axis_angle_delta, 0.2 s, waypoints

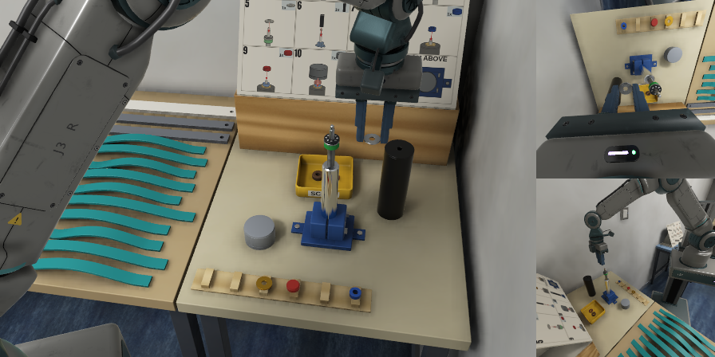R 350 -526 252, 0 -1 -100, 41 91 0, 24. Base. Camera -243 -248 762, 72 -14 -68, -24 -97 -5

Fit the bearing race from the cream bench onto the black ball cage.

position: 3.1 3.6 1.8; rotation: 0.90 0.38 0.23 0.2; gripper: 0.0
base: 0.0 0.0 0.0
